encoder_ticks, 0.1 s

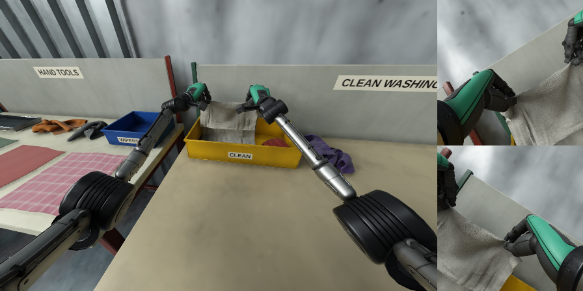R joints 73 9 -37 60 -1 -26 41, 832 -59 1038, 77 19 -61, 61 7 79, 0, tips 16 38 125, 21 54 127, 4 52 126, -13 47 121, -28 49 109. L joints 74 11 -24 51 53 -21 -20, 847 124 1041, 73 -31 -61, -59 17 -79, 0, tips 15 -36 125, 18 -52 126, 4 -50 126, -13 -47 122, -28 -49 110. Torso joints 191. Base. Head 6 24. Camera 178 9 1253, 81 9 -58, 10 -100 -2
2876,2152,1622,2731,2031,1752,2517,0,16,38,125,21,54,127,4,52,126,-13,47,121,-28,49,109,2887,2177,1771,2633,2648,1806,1824,0,15,-36,125,18,-52,126,4,-50,126,-13,-47,122,-28,-49,110,191,0,0,2048,2112,2323

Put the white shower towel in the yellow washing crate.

2865,2121,1650,2672,1964,1807,2540,0,17,60,116,20,38,120,5,46,123,-13,47,121,-28,50,109,2906,2165,1744,2549,2812,1865,1668,0,18,-58,116,19,-36,120,5,-42,122,-13,-47,122,-28,-50,110,191,0,0,2048,2112,2323
